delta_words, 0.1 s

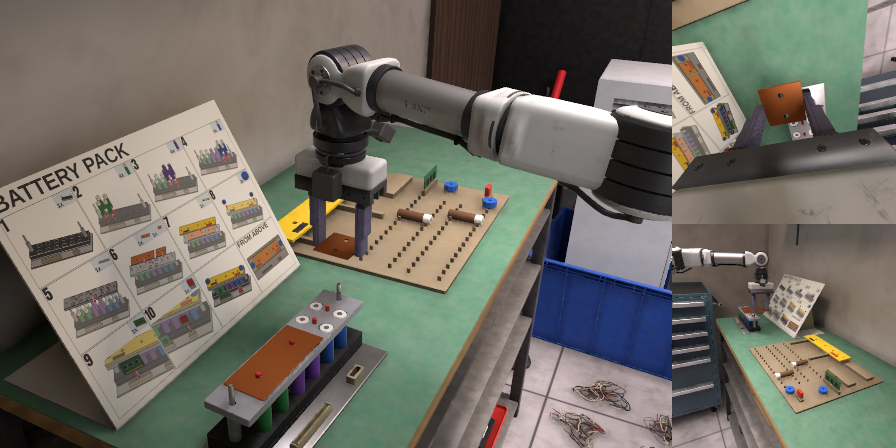R 6 418 774, 0 100 0, 87 0 -49, 53. Base. Camera 557, 0 45 89, 100 0 0

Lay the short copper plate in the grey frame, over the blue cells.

R left 14 up 5 near 59 tipaway 0 close 9
